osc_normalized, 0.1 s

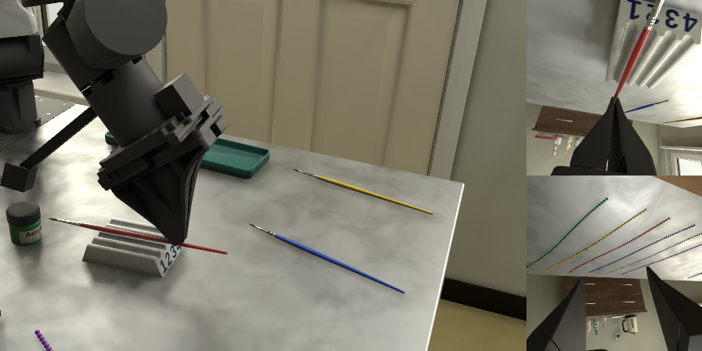R 324 -332 123, 50 25 -83, -45 89 0, 75. L 391 79 42, 59 4 -80, -4 100 2, 2. Camera 595 -363 355, -24 85 -46, 95 29 5

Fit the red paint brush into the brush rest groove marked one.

[0.000, 0.000, 0.000, 0.000, 0.000, 0.000, -1.00, -0.001, -0.003, -0.025, 0.000, 0.000, 0.000, 1.00]
